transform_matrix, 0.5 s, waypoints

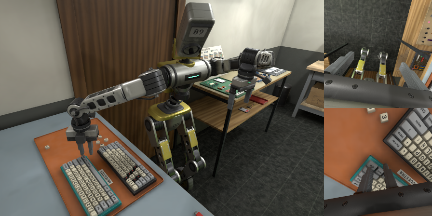R 145 -603 62, 1 1 -100, 50 87 1, 25. L 398 13 243, 0 0 -100, 0 -100 0, 110. Base. Camera 822 -720 619, -71 52 -47, 57 82 4
right matrix: -0.867 0.498 0.007 0.145 0.498 0.867 0.005 -0.603 -0.003 0.008 -1.000 0.062; gripper: 0.025
left matrix: 1.000 0.002 0.000 0.398 0.002 -1.000 -0.002 0.013 0.000 0.002 -1.000 0.243; gripper: 0.110
base: 0.000 0.000 0.000

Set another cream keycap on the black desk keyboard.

right matrix: -0.463 0.886 0.001 0.009 0.886 0.463 0.000 -0.697 -0.001 0.001 -1.000 0.060
left matrix: 1.000 0.002 0.000 0.399 0.002 -1.000 -0.001 0.013 0.000 0.001 -1.000 0.243
